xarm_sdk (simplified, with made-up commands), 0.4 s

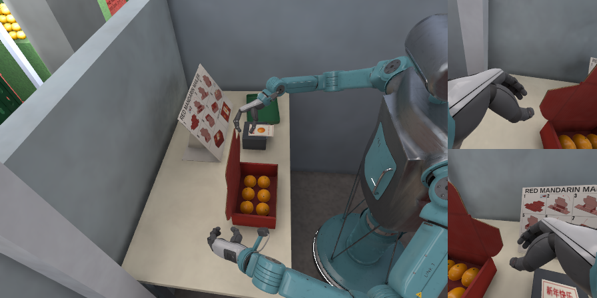R 610 -186 164, 9 70 -70, 100 -8 5, 35, tips 15 21 125, 21 71 126, 4 71 125. L 625 274 168, 17 -80 -58, -98 -21 0, 31, tips 15 -24 124, 21 -70 125, 5 -70 125. Base. Camera 497 624 952, 17 -65 -74, -98 -15 -10
right.set_servo_cartesian([609.5, -186.3, 164.2, 176.0, -45.0, 88.4])
right.set_gripper_position(306)
right.move_thumb(15.4, 21.2, 124.6)
right.move_index(21.4, 70.7, 125.5)
right.move_middle(3.7, 70.8, 125.3)
left.set_servo_cartesian([625.1, 274.1, 168.5, 179.6, -54.9, -77.7])
left.set_gripper_position(276)
left.move_thumb(14.9, -23.8, 123.9)
left.move_index(20.5, -69.8, 124.9)
left.move_middle(4.7, -70.1, 125.2)
base.move(0.0, 0.0, 0.0)

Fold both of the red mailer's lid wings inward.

right.set_servo_cartesian([629.9, -150.4, 169.8, 179.5, -54.9, 82.1])
right.set_gripper_position(271)
right.move_thumb(15.4, 23.9, 124.6)
right.move_index(21.2, 70.0, 125.3)
right.move_middle(3.7, 68.8, 125.3)
left.set_servo_cartesian([626.5, 239.2, 168.5, 179.8, -55.0, -77.7])
left.set_gripper_position(273)
left.move_thumb(15.1, -23.6, 123.8)
base.move(0.0, 0.1, 0.0)
